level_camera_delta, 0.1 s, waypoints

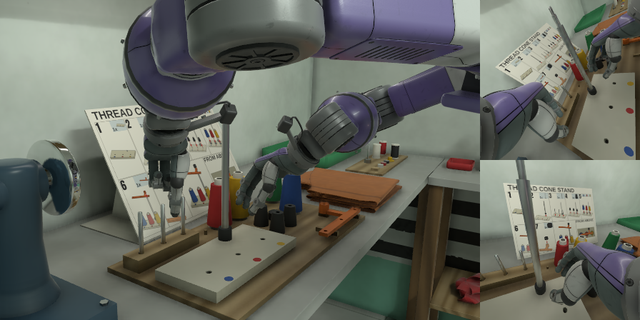R 20 264 808, -47 87 -16, -34 -1 94, 35, tips 15 22 124, 24 71 125, 6 72 125, -10 40 66. L -105 225 680, 0 100 -1, 26 -1 -97, 10, tips 15 -29 124, 16 -64 125, 6 -44 73, -10 -40 66. Base. Camera 360, 0 21 98, 100 -1 0

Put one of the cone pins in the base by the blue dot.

R500499501500499500501t500500500i500500500m500500499r500500500 L445500525500499501501t500501500i500500501m500500502r500500500 B500500500
